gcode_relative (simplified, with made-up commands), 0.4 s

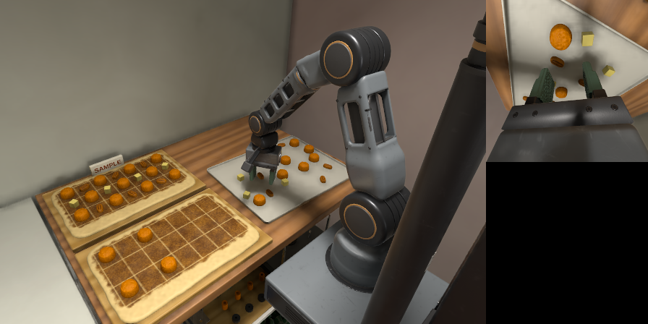R 429 -37 76, -1 0 -100, 87 50 -1, 50. Base. Camera -134 545 670, 62 -55 -56, -66 -75 1

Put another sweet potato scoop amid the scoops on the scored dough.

G91 G1 X15.2 Y-87.5 Z-7.2
